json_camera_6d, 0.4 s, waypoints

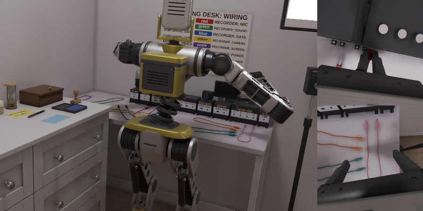R 470 23 1808, 3 73 68, 97 13 -19, 110. L 29 -27 2208, 9 79 61, 92 17 -35, 12. Base. Camera 1346, 8 -96 -26
{"right": {"position": [0.470, 0.023, 1.808], "rotation": [0.223, -0.668, 0.710, 0.974, 0.128, -0.186], "gripper": 0.110}, "left": {"position": [0.029, -0.027, 2.208], "rotation": [0.383, -0.587, 0.713, 0.920, 0.171, -0.353], "gripper": 0.012}, "base": [0.000, 0.000, 0.000]}

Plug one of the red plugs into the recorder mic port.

{"right": {"position": [0.470, 0.023, 1.808], "rotation": [0.224, -0.667, 0.711, 0.974, 0.129, -0.186], "gripper": 0.110}, "left": {"position": [0.031, -0.029, 2.214], "rotation": [0.380, -0.602, 0.702, 0.920, 0.171, -0.352], "gripper": 0.000}, "base": [0.000, 0.000, 0.000]}
